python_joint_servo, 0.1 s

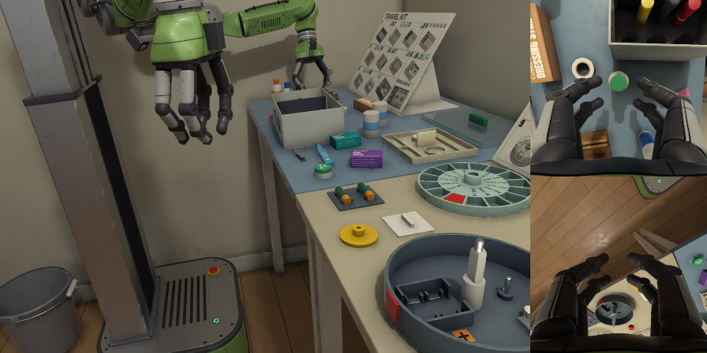R joints 68 -30 95 47 121 147 -4, 225 -550 997, 0 0 -100, 54 84 1, 24, tips 18 -20 147, 18 20 147, -18 20 147, -18 -19 146. L joints 3 9 45 42 61 -120 37, 566 135 874, -2 -34 -94, -100 7 -1, 46, tips 18 31 146, 18 -31 146, -18 -31 146, -18 31 146. Torso joints 766. Base. Camera 247 -1069 1147, 10 91 -41, 98 -16 -11
right.servo_j([1.189, -0.524, 1.660, 0.820, 2.119, 2.557, -0.070])
right.gripper.move(0.024)
right.move_thumb(0.018, -0.020, 0.147)
right.move_index(0.018, 0.020, 0.147)
right.move_middle(-0.018, 0.020, 0.147)
right.move_ring(-0.018, -0.019, 0.146)
left.servo_j([0.048, 0.153, 0.786, 0.734, 1.067, -2.101, 0.638])
left.gripper.move(0.046)
left.move_thumb(0.018, 0.031, 0.146)
left.move_index(0.018, -0.031, 0.146)
left.move_middle(-0.018, -0.031, 0.146)
left.move_ring(-0.018, 0.031, 0.146)
torso.move(0.766)
base.move(0.000, 0.000, 0.000)

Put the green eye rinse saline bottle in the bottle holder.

right.servo_j([1.190, -0.524, 1.660, 0.820, 2.119, 2.557, -0.071])
right.gripper.move(0.025)
right.move_thumb(0.018, -0.021, 0.146)
right.move_ring(-0.018, -0.020, 0.146)
left.servo_j([-0.054, 0.131, 0.831, 0.766, 0.886, -2.139, 0.744])
left.move_index(0.018, -0.032, 0.146)
